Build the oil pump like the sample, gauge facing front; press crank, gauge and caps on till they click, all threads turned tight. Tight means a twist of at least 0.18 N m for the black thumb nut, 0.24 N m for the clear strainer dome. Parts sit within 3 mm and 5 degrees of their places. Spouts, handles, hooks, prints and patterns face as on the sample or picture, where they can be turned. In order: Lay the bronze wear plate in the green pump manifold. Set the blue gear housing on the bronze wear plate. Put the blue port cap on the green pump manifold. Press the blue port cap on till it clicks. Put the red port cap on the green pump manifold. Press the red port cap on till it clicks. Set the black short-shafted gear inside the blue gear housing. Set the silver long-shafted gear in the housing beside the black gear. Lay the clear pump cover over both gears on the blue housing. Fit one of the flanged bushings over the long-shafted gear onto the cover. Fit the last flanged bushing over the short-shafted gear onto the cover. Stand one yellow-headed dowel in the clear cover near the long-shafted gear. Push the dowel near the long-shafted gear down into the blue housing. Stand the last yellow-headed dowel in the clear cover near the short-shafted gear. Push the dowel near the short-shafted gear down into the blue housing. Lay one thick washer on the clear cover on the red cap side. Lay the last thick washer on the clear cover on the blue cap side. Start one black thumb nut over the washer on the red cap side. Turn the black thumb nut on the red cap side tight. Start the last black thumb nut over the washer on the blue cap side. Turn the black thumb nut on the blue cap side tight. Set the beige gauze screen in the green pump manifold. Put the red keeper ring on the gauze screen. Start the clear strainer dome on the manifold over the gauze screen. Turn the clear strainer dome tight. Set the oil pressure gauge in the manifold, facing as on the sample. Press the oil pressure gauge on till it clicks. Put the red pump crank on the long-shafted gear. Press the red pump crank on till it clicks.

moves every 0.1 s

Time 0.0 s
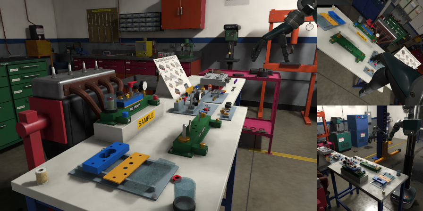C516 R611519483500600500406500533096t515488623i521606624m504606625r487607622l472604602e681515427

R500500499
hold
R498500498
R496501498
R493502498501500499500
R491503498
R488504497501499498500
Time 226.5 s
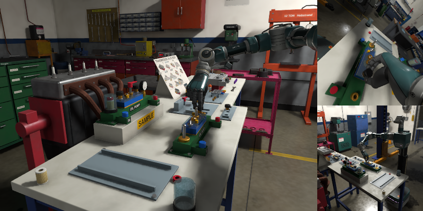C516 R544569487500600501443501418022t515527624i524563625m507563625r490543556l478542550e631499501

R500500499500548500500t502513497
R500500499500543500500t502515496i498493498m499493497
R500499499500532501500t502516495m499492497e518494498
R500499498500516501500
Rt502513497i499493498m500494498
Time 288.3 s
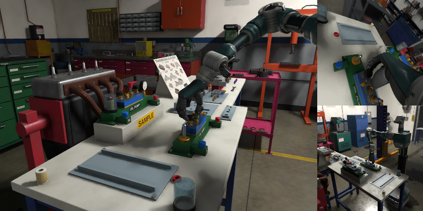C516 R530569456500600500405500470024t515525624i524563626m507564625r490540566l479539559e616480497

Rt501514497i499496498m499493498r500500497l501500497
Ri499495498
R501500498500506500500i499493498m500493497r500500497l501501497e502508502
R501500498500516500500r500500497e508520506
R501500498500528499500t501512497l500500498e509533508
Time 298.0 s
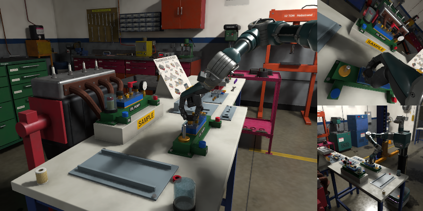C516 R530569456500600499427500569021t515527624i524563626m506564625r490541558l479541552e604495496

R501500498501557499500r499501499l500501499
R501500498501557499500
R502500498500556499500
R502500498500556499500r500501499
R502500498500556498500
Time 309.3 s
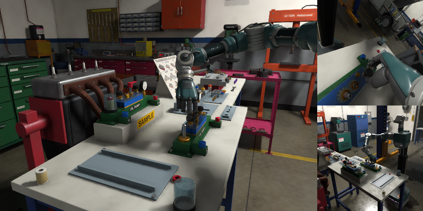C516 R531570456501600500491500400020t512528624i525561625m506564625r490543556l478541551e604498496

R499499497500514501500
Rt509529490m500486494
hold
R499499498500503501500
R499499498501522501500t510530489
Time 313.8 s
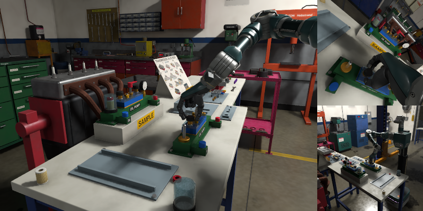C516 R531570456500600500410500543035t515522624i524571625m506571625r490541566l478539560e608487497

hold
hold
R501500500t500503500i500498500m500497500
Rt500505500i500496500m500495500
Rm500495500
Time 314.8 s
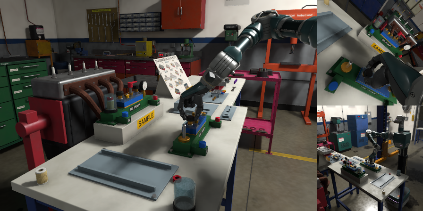C516 R530570456500600500409500542025t515524625i524564626m506565625r490541566l478539560e609487497

Rt501514497i499496499m500494498r500500498l501500499
Rt502522494i498492497m500489496r500500497l501500497
R501499499500501500500t502521494i499491497m500489496
R500499499500509500500t503521494i499490497m500488495r500500497l501500497
R500499499500517500500t503522494i498489497m499487495r500500497l501500497
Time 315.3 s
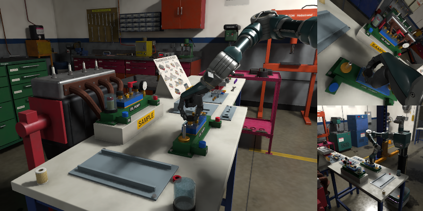C516 R530570456500600500413500549021t513528624i524563625m507564625r490540562l479539556e608487496

R500499499500514500500t504525492i498489496m499486494
Rt506528490i497488496m499484493r500500497l500500498
Rt508530489i498488496l500500498
Rr499500497
Rl500501498
hold
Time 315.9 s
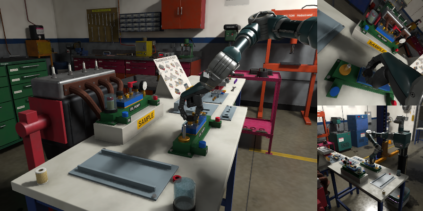C516 R530570456500600500417500556021t512528624i524563625m507564626r490540558l479539553e605488496

R501500499500513500500t509529489i497487495m498483493r500501499
R501500499500535499500
R501500498501539499500r500501499l500501499
R501499499501524499500
Rt513529489i498489496m499482492r500501499
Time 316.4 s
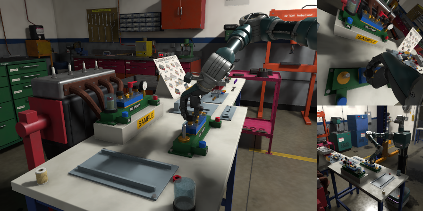C516 R530570456500600500446500584019t508529624i524561624m506565626r490541557l478541551e595490491

hold
Rt515529489r500502499l500501500
R502499500500513500500
R502499500500535500500t516529489
R502499499501539499500
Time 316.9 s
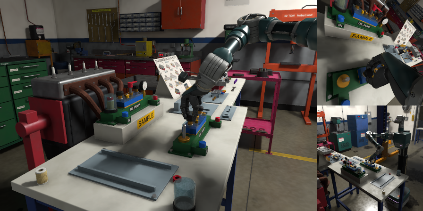C516 R530570456499600499458500591019t510529624i525561624m505564626r490543556l478542551e591491489

R502499499501524499500
hold
Rt518529488
hold
R503499499500514499500t519530488
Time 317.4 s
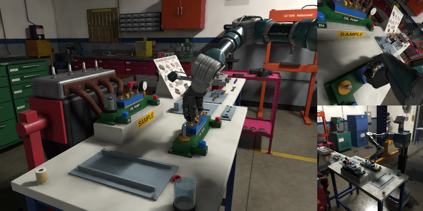C516 R530570456499600500485500599019t509529623i525561624m505564626r490543556l478542551e587492487

R503499499500536499500e480502486
R503499498500540499500e478495483
R503499498500524499500t521530488i496489496
hold
hold
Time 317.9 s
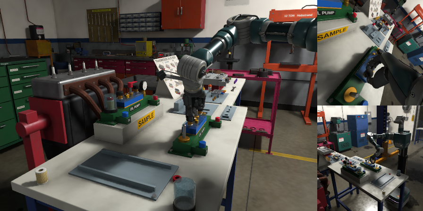C516 R530570456500600500526500597019t507529623i525560624m506565626r490543556l478542551e581491482

R504499498500498500500t515523493i497492497m500485494
R504499498500494500500t506508499i499497499m500495498
R504499498499492499500t500499500i500501500m500501500
R503499498499490499500
R503499498500489499500t501498500i500502500m499502500
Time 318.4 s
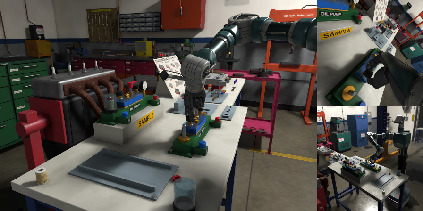C516 R530570456500600500514500599022t506528623i525562625m506567626r490543556l478542551e582491483

R503500499500488500500t501498500i500502500m499502500
R502500499500485500500t502494500i499506500m500505500r500499501l500499501
R502499499500483500500t505494500i499509500m500505499r500499502l500500503
R501499498500488500500t506496501i498510500m501503499r500498506l500499504
Rt505499501i499504501r500499504l501497504
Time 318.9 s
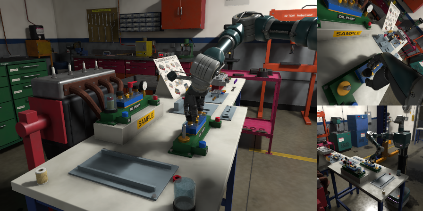C516 R531569456500600500490500600036t511521624i524572625m506572625r490542558l478541553e586489485

R499500498t503500501r500499507l501498505
Rt502501500i500498500r500499505l500500503
Rl500500503
hold
R500496499r500500501
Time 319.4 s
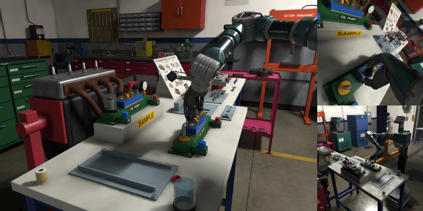C516 R531570456500600500489500599035t514522624i524571625m507572625r490540565l478539559e585489485

R500490499
R500482499
R501476499
R501476499
R500480499
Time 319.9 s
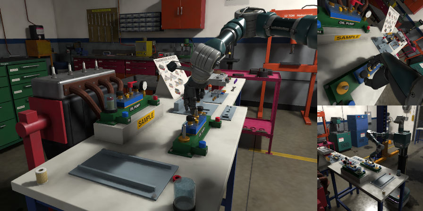C516 R531562456500600500489500599035t514522624i524571625m507572625r490540566l478539559e587484486

R500487498
R500493498
R501497498
hold
hold
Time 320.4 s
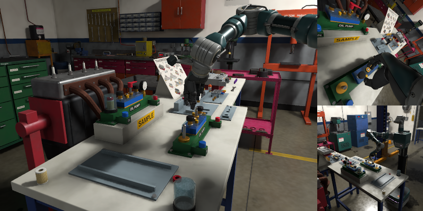C516 R531557456500600500489500599035t514522624i524571625m507572625r490540566l478539559e588483486

hold
B501504505
B505515518
B511530536
R497500495500500499500 B515544553
R496500495 B518552562
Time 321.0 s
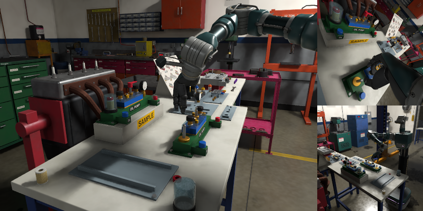C516 R516557439500600500481500598035t514522624i524571625m507572625r490540566l478539559e570483473

B518553563
B516546556
B511535543
B506519524
hold
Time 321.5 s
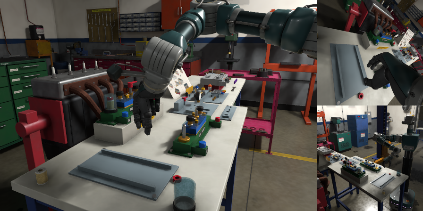C516 R491557399501600500463500593035t514522624i524571625m507572625r490540566l478539559e539483444

hold
hold
hold
hold
hold
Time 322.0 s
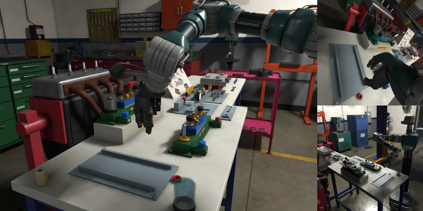C516 R492557401500600500464500593035t514522624i524571625m507572625r490540566l478539559e539483445

hold
hold
hold
hold
R494501498500498500500t501499500i500501500m500501500
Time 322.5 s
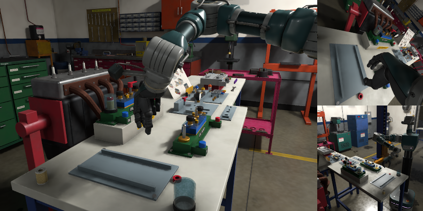C516 R492557401500600500464500593035t514522624i524571625m507572625r490540566l478539559e539483445

R486503497500495500500
R473506496500490500500
R462508495500486500500t500499500
R454509494500483501500
R451510493500482501500
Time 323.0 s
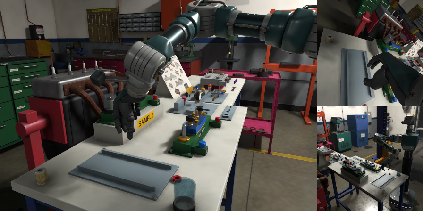C516 R478560399501600500449501586037t515521624i524572625m507573625r490540566l478539559e536485441

R450511493500482501500
R450511493500481501500
R450510493500481501500
R450510494500481501500
R450510494499482501500
